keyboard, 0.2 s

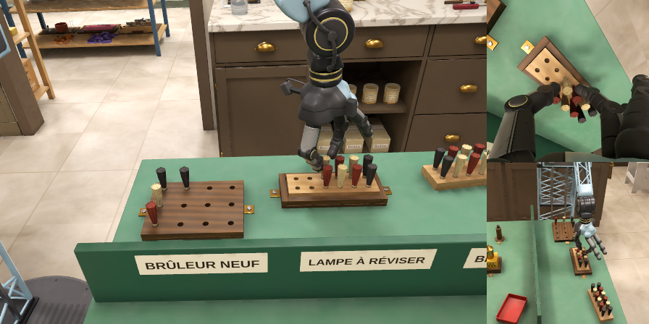R 155 486 683, 9 100 4, 70 -9 71, 26, tips 0 -26 176, 30 117 163, 0 24 178, -30 116 164. Base. Camera 574, -2 59 81, 100 4 0

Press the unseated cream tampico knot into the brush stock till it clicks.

> r6 index 0 3 -3 ring 0 2 -1
